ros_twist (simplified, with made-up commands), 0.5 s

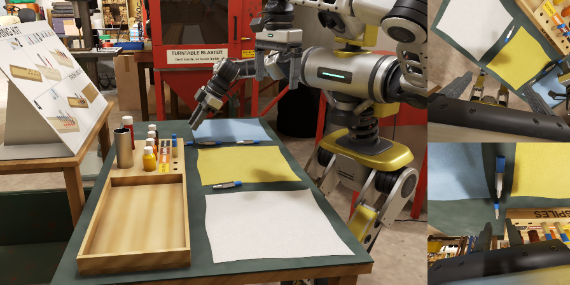R 395 -316 79, 50 -25 -83, 29 95 -11, 30. L 342 7 275, 0 0 -100, 0 -100 0, 110. Base. Camera 937 634 453, -51 -78 -37, -83 55 -1

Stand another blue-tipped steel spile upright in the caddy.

right_twist: {linear: {x: 0.008, y: -0.018, z: -0.041}, angular: {x: 0.19, y: -0.05, z: -0.28}}
right_gripper: {position: 0.030}
left_twist: {linear: {x: 0.000, y: 0.000, z: 0.000}, angular: {x: 0.00, y: 0.00, z: 0.00}}
left_gripper: {position: 0.110}
cmd_vel: {linear: {x: 0.000, y: 0.000}, angular: {z: 0.000}}
